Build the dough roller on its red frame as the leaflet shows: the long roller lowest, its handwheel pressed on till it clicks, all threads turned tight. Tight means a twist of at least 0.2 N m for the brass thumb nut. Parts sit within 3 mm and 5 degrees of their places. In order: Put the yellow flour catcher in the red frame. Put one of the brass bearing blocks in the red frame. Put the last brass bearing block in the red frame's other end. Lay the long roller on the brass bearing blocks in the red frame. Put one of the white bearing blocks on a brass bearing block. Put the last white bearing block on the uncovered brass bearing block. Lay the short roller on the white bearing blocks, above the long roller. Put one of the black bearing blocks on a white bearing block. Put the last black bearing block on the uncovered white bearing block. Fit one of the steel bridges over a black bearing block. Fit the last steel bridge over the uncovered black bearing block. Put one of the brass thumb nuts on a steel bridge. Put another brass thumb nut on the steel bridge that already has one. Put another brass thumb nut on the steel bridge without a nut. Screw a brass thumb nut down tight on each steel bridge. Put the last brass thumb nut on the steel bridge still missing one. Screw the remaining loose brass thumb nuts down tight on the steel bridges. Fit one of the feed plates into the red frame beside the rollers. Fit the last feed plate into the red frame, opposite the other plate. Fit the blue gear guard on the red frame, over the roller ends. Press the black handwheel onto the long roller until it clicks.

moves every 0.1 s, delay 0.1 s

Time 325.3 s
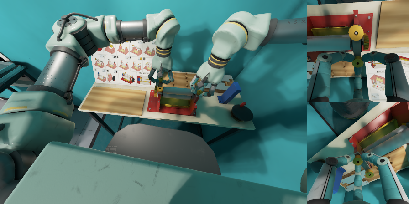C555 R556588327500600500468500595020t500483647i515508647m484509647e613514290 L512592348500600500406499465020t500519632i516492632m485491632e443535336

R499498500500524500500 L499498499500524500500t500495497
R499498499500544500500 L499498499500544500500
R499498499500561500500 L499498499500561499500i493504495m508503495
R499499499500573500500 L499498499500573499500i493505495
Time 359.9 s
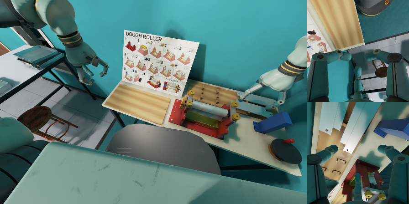C555 R624597323496600493460492409108t500438647i554531646m447531647e641532258 L438576337501600500487500401036t500526633i522487632m478487633e380516297

R538525493
R522520495
R510515497
R503508498
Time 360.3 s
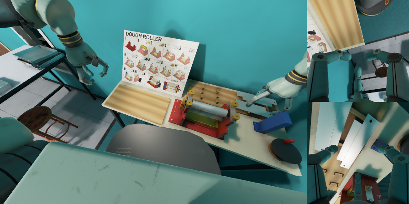C555 R636605321497600493460492408108t500438647i554531646m447531647e643537255 L438576337501600500487500401036t500526633i522487632m478487633e380516297

hold
hold
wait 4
R498498500
hold
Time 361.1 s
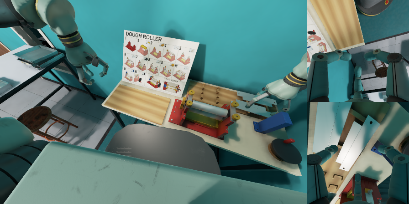C555 R636606321497600493460493408108t500438647i554531646m447531647e643538254 L438576337501600500487500401036t500526633i522487632m478487633e380516297

hold
hold
hold
R498509498
R497519496
